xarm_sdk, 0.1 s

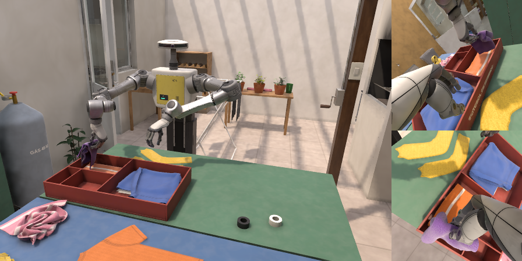R 742 -211 981, 1 -64 -77, -2 77 -64, 6, tips 15 32 136, 26 53 135, 8 55 136, -12 52 131. L 624 108 988, 9 -5 -100, -85 52 -10, 34, tips 14 -26 134, 25 -76 135, 7 -76 135, -12 -77 132. Base. Camera 1932 759 1595, -90 -28 -34, -30 95 2
right.set_servo_cartesian([742.3, -210.7, 980.9, -140.1, -0.2, -178.9])
right.set_gripper_position(45)
right.move_thumb(15.4, 32.2, 135.6)
right.move_index(25.7, 52.8, 135.3)
right.move_middle(8.5, 55.0, 136.5)
right.move_ring(-11.8, 52.0, 131.4)
left.set_servo_cartesian([623.6, 108.2, 987.9, -174.3, 0.0, -121.6])
left.set_gripper_position(280)
left.move_thumb(14.5, -25.7, 134.0)
left.move_index(24.7, -76.0, 135.3)
left.move_middle(6.6, -76.2, 135.4)
left.move_ring(-11.8, -76.8, 131.7)
base.move(0.0, 0.0, 0.0)

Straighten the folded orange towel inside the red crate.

right.set_servo_cartesian([742.3, -224.4, 984.0, -139.9, -0.2, -178.9])
right.set_gripper_position(0)
right.move_thumb(21.4, 74.4, 117.5)
right.move_index(19.1, 32.6, 125.6)
right.move_middle(5.2, 41.3, 129.5)
right.move_ring(-11.7, 51.1, 131.1)
left.set_servo_cartesian([623.7, 108.4, 987.9, -174.3, 0.0, -121.6])
left.set_gripper_position(284)
left.move_thumb(14.8, -25.9, 134.1)
left.move_index(24.7, -75.9, 135.3)
left.move_middle(6.6, -75.6, 135.3)
left.move_ring(-11.8, -76.2, 131.6)
base.move(0.0, -0.2, 0.0)
